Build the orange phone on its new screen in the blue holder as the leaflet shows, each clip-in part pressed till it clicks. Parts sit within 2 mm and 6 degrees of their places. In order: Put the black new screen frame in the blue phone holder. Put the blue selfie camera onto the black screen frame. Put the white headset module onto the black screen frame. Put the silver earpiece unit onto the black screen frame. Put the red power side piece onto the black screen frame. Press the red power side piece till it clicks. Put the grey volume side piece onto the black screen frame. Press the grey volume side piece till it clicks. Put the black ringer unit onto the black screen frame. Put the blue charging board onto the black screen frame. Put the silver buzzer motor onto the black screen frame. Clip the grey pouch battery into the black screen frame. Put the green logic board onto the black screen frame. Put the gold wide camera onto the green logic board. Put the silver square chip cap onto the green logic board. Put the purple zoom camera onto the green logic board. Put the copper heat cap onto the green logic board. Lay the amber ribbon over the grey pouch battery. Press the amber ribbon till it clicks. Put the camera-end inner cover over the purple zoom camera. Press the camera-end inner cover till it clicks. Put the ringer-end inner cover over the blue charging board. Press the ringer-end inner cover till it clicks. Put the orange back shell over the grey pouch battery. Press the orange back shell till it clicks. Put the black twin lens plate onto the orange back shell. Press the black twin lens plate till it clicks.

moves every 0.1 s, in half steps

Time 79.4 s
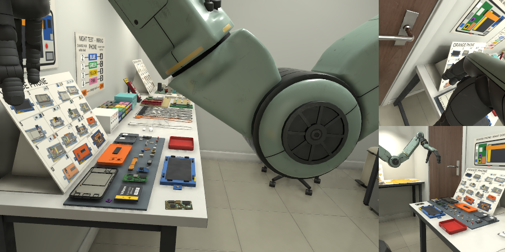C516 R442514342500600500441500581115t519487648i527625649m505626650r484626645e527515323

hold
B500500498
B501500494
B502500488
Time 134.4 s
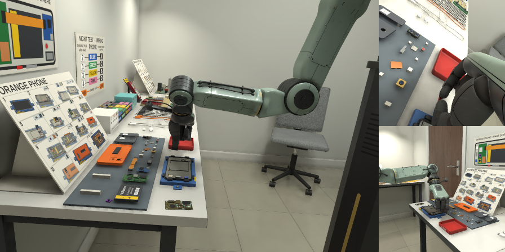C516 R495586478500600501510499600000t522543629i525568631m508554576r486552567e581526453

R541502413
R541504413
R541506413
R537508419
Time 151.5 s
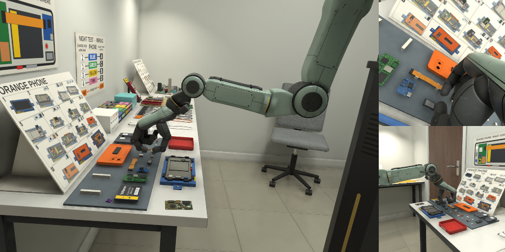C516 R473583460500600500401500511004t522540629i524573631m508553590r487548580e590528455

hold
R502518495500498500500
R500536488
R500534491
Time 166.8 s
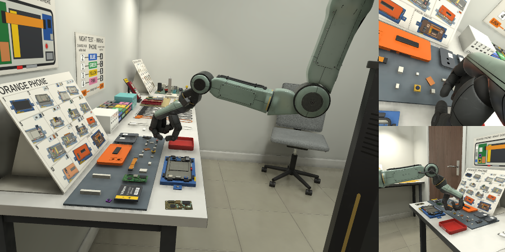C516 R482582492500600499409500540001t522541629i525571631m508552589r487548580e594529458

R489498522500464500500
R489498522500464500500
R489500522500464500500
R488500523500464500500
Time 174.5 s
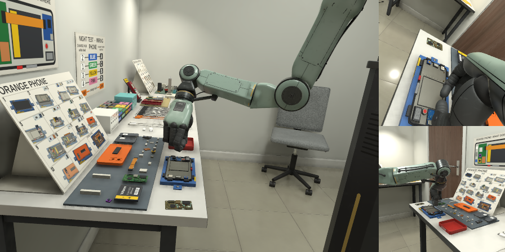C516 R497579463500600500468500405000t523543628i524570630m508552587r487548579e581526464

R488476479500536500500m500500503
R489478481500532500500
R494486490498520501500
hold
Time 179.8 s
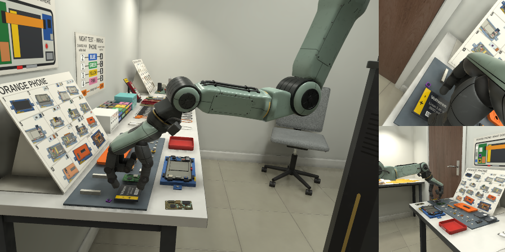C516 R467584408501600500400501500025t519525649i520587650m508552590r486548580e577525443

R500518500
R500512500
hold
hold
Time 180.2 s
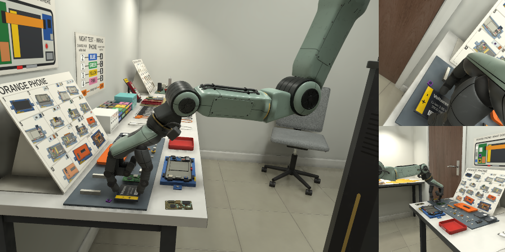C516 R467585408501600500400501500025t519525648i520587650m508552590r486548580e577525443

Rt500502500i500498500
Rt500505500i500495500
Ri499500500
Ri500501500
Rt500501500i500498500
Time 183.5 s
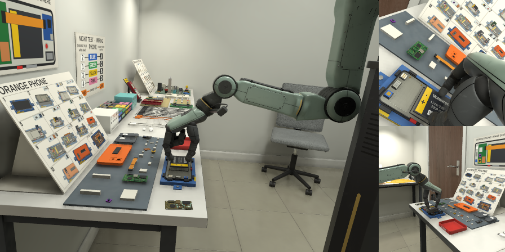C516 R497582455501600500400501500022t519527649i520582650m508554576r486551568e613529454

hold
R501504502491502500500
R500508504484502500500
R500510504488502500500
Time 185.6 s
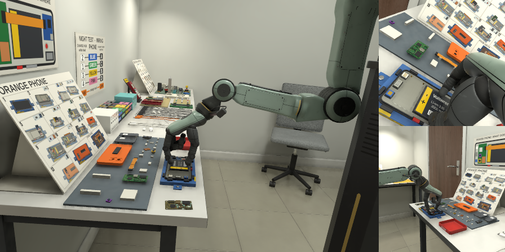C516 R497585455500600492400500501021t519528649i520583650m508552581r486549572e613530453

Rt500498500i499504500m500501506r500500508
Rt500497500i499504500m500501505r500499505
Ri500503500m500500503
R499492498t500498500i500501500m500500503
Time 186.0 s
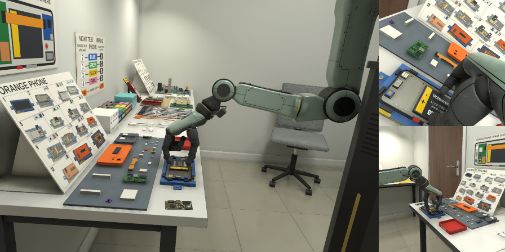C516 R497585455501600492400501501025t519526649i519588650m508553588r486548579e613530453

R499482498t500498500i500499500m500500502
R499476498t500499500
R495476496500502500500t500501500
R489478492503514501500t500501500
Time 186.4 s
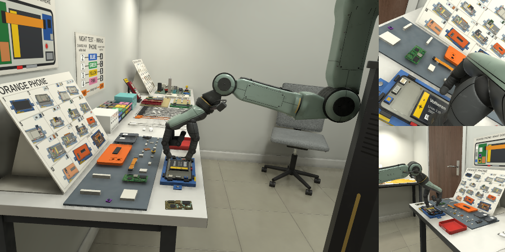C516 R496580454500600492400500503026t519525649i519587650m508553589r486548579e612530453

R487484489504528500500
R485486485506536499500
R484486484508536498500
R484486484508536498500
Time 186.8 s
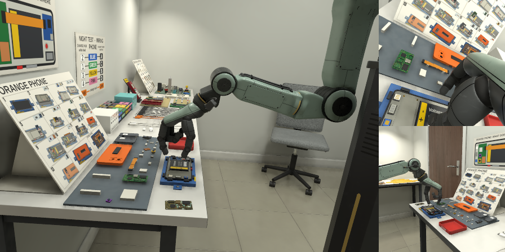C516 R493576451500600497404501529025t519526649i519587650m508553589r486548579e610530454

R485488485506534499500
R491492491504520500500
hold
hold
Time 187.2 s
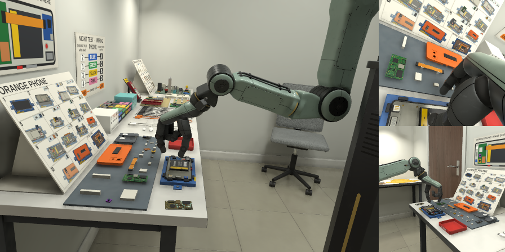C516 R492575450500600500409500541025t519526649i519587650m508553589r486548579e606530454

hold
hold
Rt500499501i500502501
Rt500491502i499511502
Rt500478502i500521502
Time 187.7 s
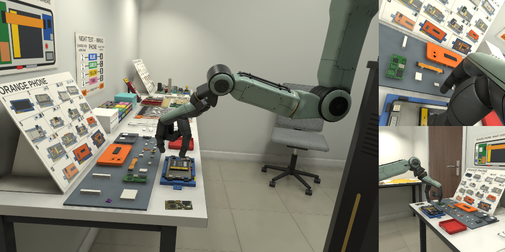C516 R492575450500600500409500541034t519520650i519594652m508553589r486548579e606530454

Rt500470500i500530499
Rt500471497i501526497
Ri501516496
hold
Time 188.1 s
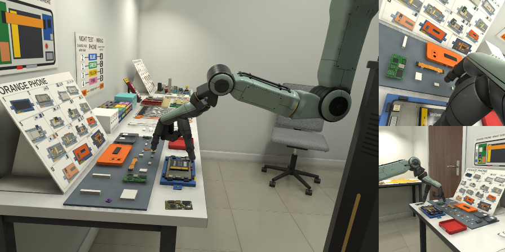C516 R492575450500600500409500541081t519488648i520624649m508553589r486548579e606530454

hold
hold
hold
R493502495500510500500t500505501i499493502
R486502487500520500500t500509501i499489502
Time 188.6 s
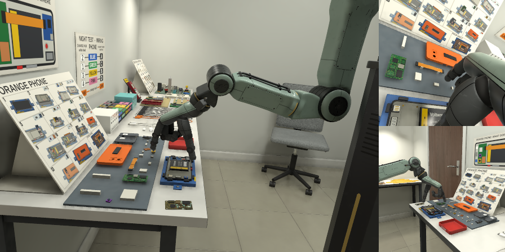C516 R491575450500600500410500544081t519488648i520624648m508553589r486548579e605530454

R482500485500524500500t501511501i500487502
R483500486500524500500t500511500i500488500
R484500488500522500500t500510500i500489500
R486502487500522500500t500511500i500490498
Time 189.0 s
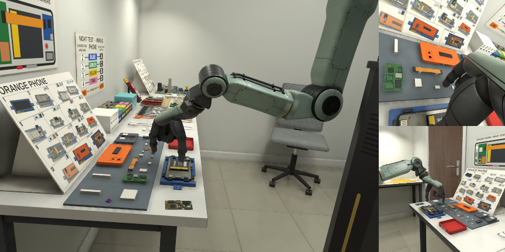C516 R487576447500600500420500559058t519503649i519607650m508553589r486548579e598529452

R483500486500522500500t500509498i500490492
R485500485500522500500t500510492i501490487
R483500486502522499500t501511484i502491484
R483500486502522499500t502510482i502492488
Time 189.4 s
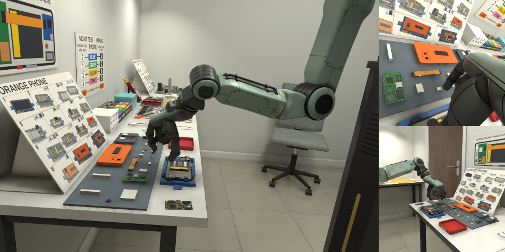C516 R484576444500600500431500573037t520517641i521592637m508553589r486548579e590528449

R485500485499524498500t502508488i502491494
R485500485499524498500t501508495i501490498
R483500486500522500500t500509499i501490500
R484500488500522500500t500508500i501495500
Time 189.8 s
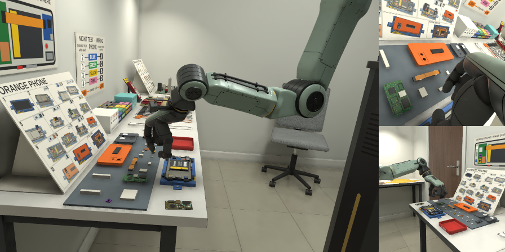C516 R480576440500600500446500584020t522528629i523580630m508553589r486548579e582526445

R486500487500522500500i500495500
R485500485500522500500t500506500i500496500
R483502486500522500500t500501500i500499500
R483502486500522500500t501502498i501494498m500500499r500500499
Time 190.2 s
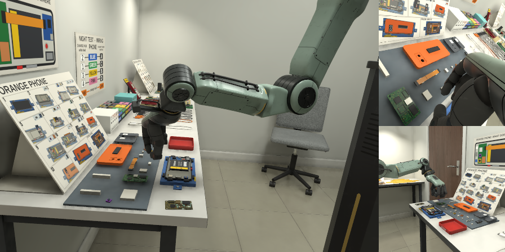C516 R477576437500600500461500592010t522535629i524575631m508553589r486548579e573523441

R483502486500522500500t500498500i500499500m499500501r500500501
R485504485500522500500t500502500r500500501
R486504487500522500500t500502500i500499500m500500501
R484506488499522498500t501510496i502491496m500500497r500501497
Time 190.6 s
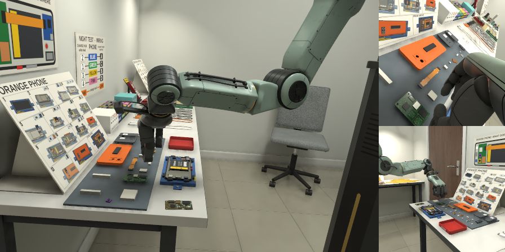C516 R473577434500600500478500597009t522536629i524574630m508553590r486548580e565519437

R486508487499524498500t500502500i500501500m500500499r500500499
R487510489500524500500m500500501r500500501
R488512491500522500500m500500502r500500502
R492514493500522500500t500499501r500500501
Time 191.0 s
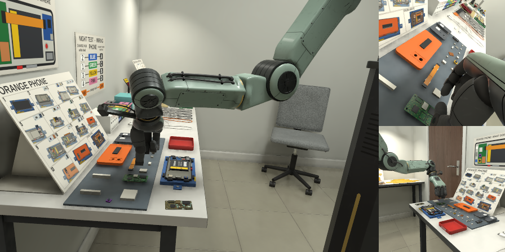C516 R470580432500600500496500600006t522538629i524574630m508553590r486548580e555514433

R494516494500522500500
R496516497500520500500
R497510499500514500500
R500504500
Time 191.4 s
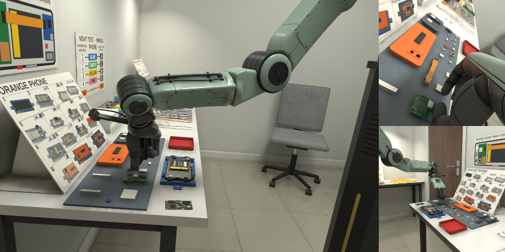C516 R469583431500600500510500599007t523538629i524574630m508553590r486548580e549509431

hold
Rt500502500i500499500
Rt500503499
Rt500507497i501494498m500500497r500500497
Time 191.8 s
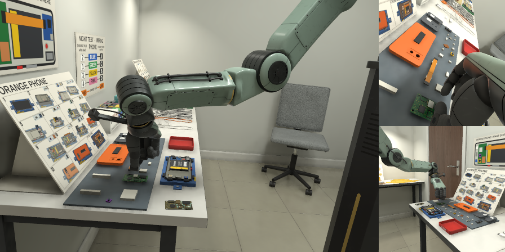C516 R469583431500600500511500599005t523540629i524574630m508553590r486548580e549509431

Rt500499500i500499500m500499500r500500499
Rt500504498i500496498m500500499r500500499
Rt500498501i500501501m500500502r500500502
Rt500499501i500501501
Rr500500501
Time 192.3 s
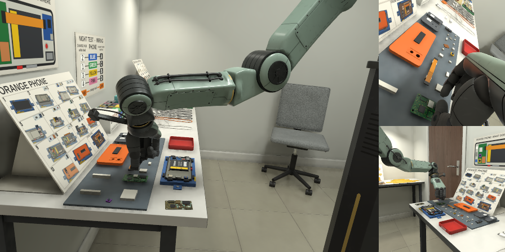C516 R469583431500600500511500599001t523542628i524571630m508552589r487548580e549509431

hold
R500502500
R496516500500498500500
R491532500498496501500
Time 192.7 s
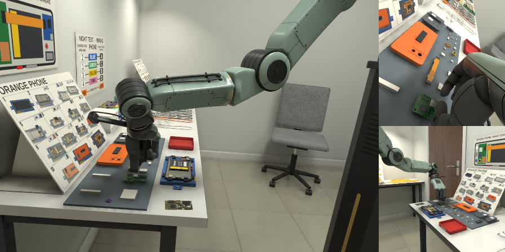C516 R469586431500600500509500600002t522541628i524572630m508552590r487548580e548508431

R494532501
R498524501
R500516500500500500500
R502510499
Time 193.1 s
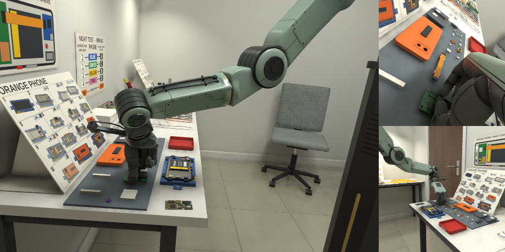C516 R468591431500600500509500600002t522541628i524572630m508552590r487548580e546506430

hold
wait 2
Rt500504500i500497500
Rt500505500i500495500
hold
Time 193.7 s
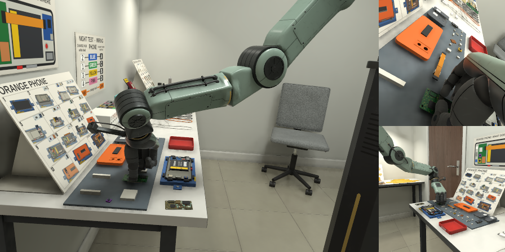C516 R468591431500600500509500600000t522543629i524571631m508552590r487548580e546506430

Rt500500499i500499499
Rt501503498i501497498m500500498r500500498
Rt501504497i501496497m500499496r500500496
hold
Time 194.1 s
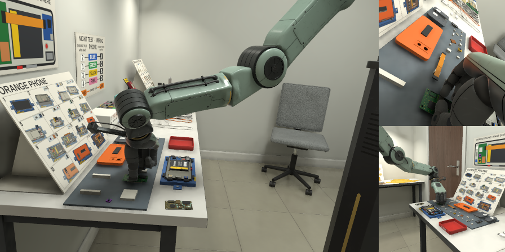C516 R468591431500600500509500600000t523543628i524571631m508552588r487548578e546506430

Rm500500496r500500496
Rm500500496r500500497
Rm500500496r500500497
Rm500500496r500501497
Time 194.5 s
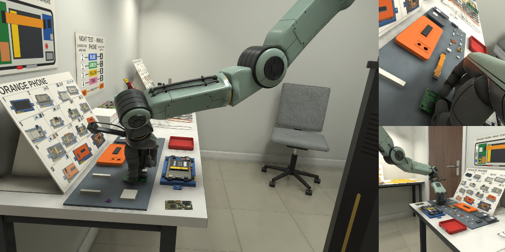C516 R468591431500600500509500600000t523543628i524571631m508552583r487548573e546506430

R500496500
R500490500m500500496r500501497
R506484503
R518480508m500501497r500501497
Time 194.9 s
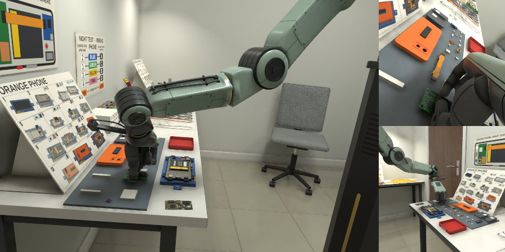C516 R469589431500600500509500600000t523543628i524571631m508552578r486550570e547508431

R536480514
R558484522
R570490527m500501499r500501499
R573494528
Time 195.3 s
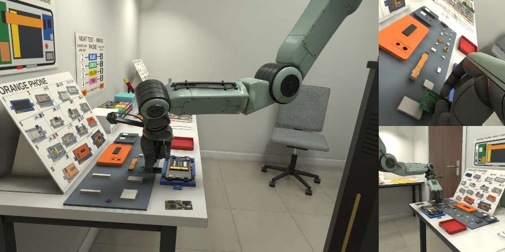C516 R480585436500600499509501600000t523543628i524571631m508553577r486551568e561517436

R573500528
R573506528502502499500
R563510522
R543514515
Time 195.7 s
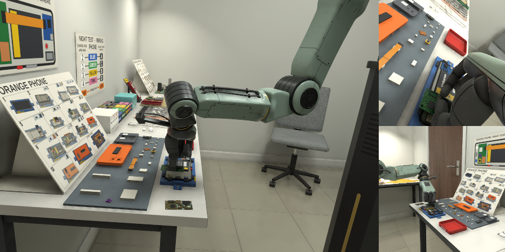C516 R495586441499600500509500600000t523543628i524570631m508554576r486551567e577525442

R523512508
R506506503
R501502502
hold
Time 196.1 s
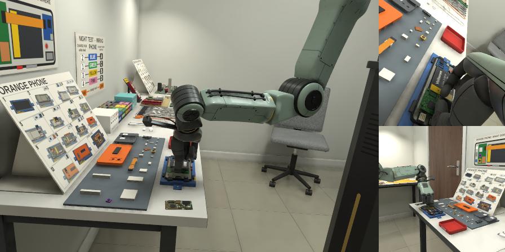C516 R498587442500600500510500600000t523543628i524570631m508554576r486551567e579525443

hold
R502504499503496505500
R503508498503494510500
R504508500502496508500
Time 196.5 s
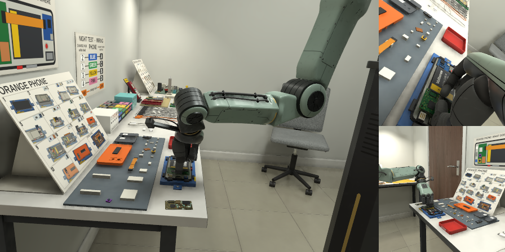C516 R499589442497600502507499600000t523543628i524570631m508554576r486551567e582526444

R502506499
R500506500
R500506500
hold
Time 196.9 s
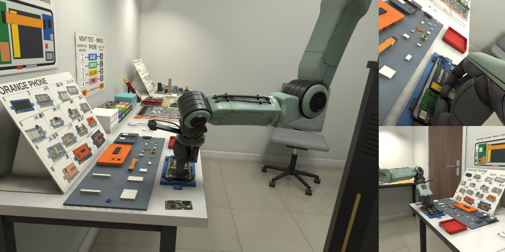C516 R499590442495600502507498600001t523542628i524570630m508554576r486551567e583526444

hold
Rt500503499i500497499
Rt500501500i500499500
R500500500t500499500i500501500
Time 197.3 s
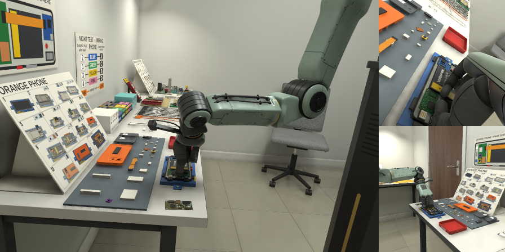C516 R499590442495600502507498600001t523542629i524570630m508554576r486551567e583526444

R500492500
R499482503t500500499i500501500
R494478510t500498500i500502500m500499505r500498504
R488480520500496500500m500498508r500497507
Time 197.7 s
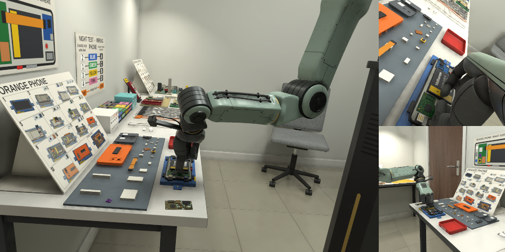C516 R498587443495600502507499600002t523542628i524572630m508553577r486551568e583526444

R483484528502484499500m500498509r500497508
R481490531502472499500m500500507r500499507
R481492531500466500500m500501505r500500505
R482494533500464500500
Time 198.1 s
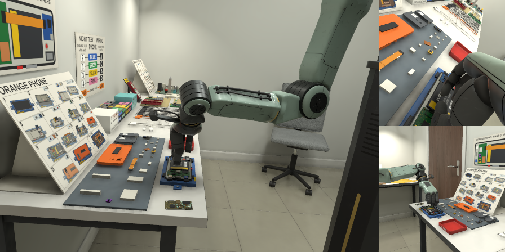C516 R494584450496600501488498599004t523540628i524573630m508552587r487548578e586527447

R482496533500464500500m500500502r500500502
R479494532500464500500
R479496532500464500500m500500501
R481496531500464500500
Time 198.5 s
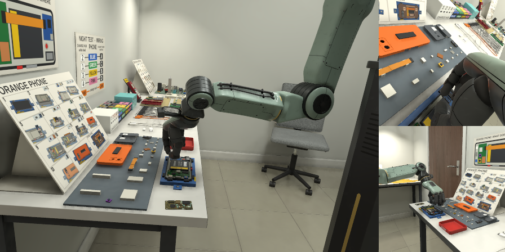C516 R490583457497600500461499592004t523540628i524573630m508552589r487548580e591528450

R481498531500464500500
R481498531501464502500
R481498531501464502500
R481498531500464500500
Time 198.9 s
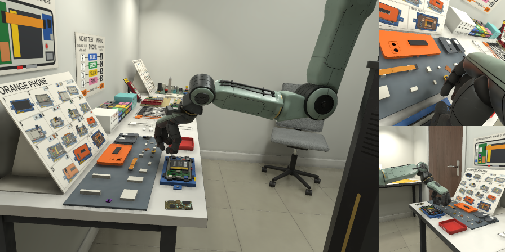C516 R486583464498600499437499578004t523540628i524573630m508552589r487548580e595529453

R479498532500464500500
R481500531500464500500
R481500531500464500500
R479498532500466500500
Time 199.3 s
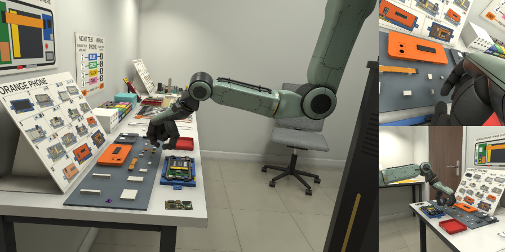C516 R481582471500600499418500557004t523540628i524573630m508552589r487548580e595529455

R479500532501466502500
R481500531501464502500
R482500533502464499500
R482500533502464499500
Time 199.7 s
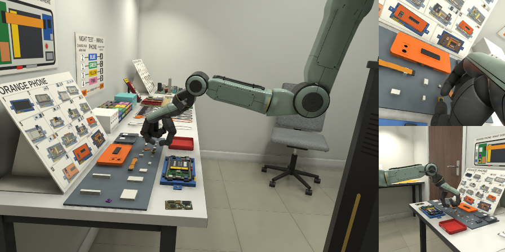C516 R477582478500600499405501532004t523540628i524573630m508552589r487548580e591528457

R481502531500466500500
R482506529500468500500
R489502518501480502500
R497500506501494502500
